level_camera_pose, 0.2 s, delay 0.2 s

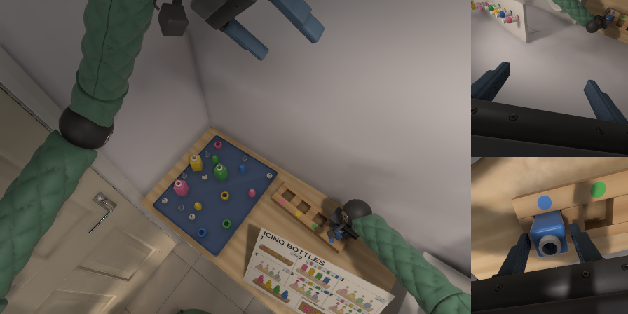R 332 1088 277, 0 100 0, -73 1 68, 58. L 48 256 323, 72 67 -18, -48 68 55, 110. Base. Camera 1169, -5 87 49, 100 6 0
R583772319500600500427501568058 L512564331572567482452568555110 B500500500

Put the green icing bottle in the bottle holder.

R577757323500600500426500568062 L512564330
